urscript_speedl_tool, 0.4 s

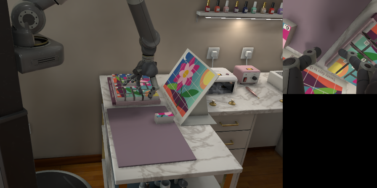R 60 611 1259, 0 100 1, -73 0 68, 42, tips 0 -34 175, 30 124 157, 0 32 178, -30 125 157. Base. Camera 717, 3 44 90, 100 -6 0

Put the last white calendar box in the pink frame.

speedl(in_tool([0.033, -0.273, 0.004, 0.01, 0.01, 1.01]), a=5)
rq_move(184)
set_thumb([0.000, 0.000, 0.000])
set_index([0.000, 0.000, 0.000])
set_middle([0.000, 0.000, 0.000])
set_ring([0.000, 0.000, 0.000])
set_base([0.000, 0.000, 0.000])
